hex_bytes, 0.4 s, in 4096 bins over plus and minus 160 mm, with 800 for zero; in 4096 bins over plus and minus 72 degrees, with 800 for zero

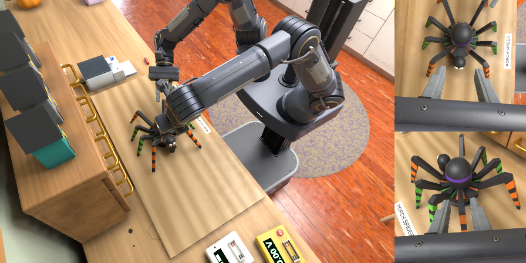R -126 706 649, -3 57 -82, -100 0 3, 30. L -77 620 458, -23 89 39, 86 0 50, 44. Base. Camera 821, 0 82 58, 100 0 0

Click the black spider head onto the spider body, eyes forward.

7C47F98C27F77FF809FFA80080080080080080099B800800800
